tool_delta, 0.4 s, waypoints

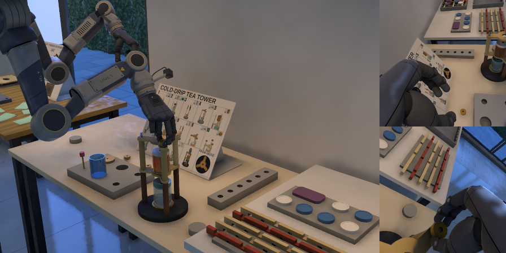R -85 505 1254, 1 100 1, 61 0 -79, 19, tips 14 28 124, 24 61 125, 6 63 125, -10 43 56, -22 42 51. L -247 376 1697, -11 91 -41, -96 0 27, 32, tips 15 -24 124, 24 -70 125, 6 -70 125, -10 -40 66, -21 -39 60. Base. Camera 772, -1 35 94, 100 2 0

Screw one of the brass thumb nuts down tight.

R499501500500498511486t503515496i499496499m500495499r501500500l500500500 L501500500500500500501t500501500i500499500m500501500r500500499l500500500 B500500500
